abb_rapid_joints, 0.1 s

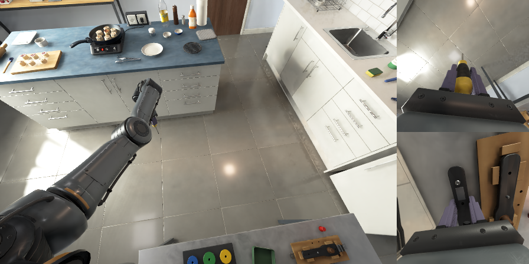R joints 5 11 51 63 -9 -75 10, 301 -596 28, -1 0 -100, 80 60 -1, 31. L joints 57 10 52 29 75 -51 52, 542 513 193, -2 -2 -100, -30 -95 2, 30. Torso joints 696. Base. Camera 218 31 962, 44 24 -87, 48 -88 0
T_ROB_R: MoveAbsJ [5.2,10.7,51.1,62.8,-8.7,-74.6,9.6], vmax, fine, tool0;
T_ROB_R: g_MoveTo 30.6;
T_ROB_L: MoveAbsJ [57.1,10.0,52.2,29.1,75.4,-51.5,51.6], vmax, fine, tool0;
T_ROB_L: g_MoveTo 29.8;
Set_torso [696.2];
Set_base [0.0,0.0,0.0];

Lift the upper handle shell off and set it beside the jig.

T_ROB_R: MoveAbsJ [5.3,10.9,51.0,62.0,-8.6,-74.0,9.6], vmax, fine, tool0;
T_ROB_R: g_MoveTo 0.0;
T_ROB_L: g_MoveTo 0.2;
